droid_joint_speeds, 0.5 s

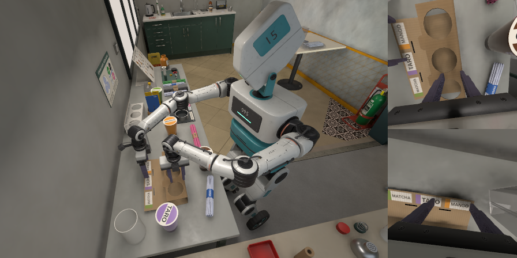R joints 89 11 -96 37 -87 83 -139, 647 -167 44, 5 -1 -100, -26 -97 -1, 111. L joints 92 6 -94 67 93 -87 -44, 526 3 74, 1 0 -100, -96 26 -1, 50. Torso joints 328. Base. Camera 644 498 862, -31 -67 -68, -89 46 -5

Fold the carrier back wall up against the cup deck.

[-0.06, 0.02, -0.08, 0.06, -0.18, -0.32, 0.09, 0.13, 0.00, 0.00, 0.00, 0.00, 0.00, 0.00, 0.00, 0.61, 0.001, 0.000, 0.000, 0.000]
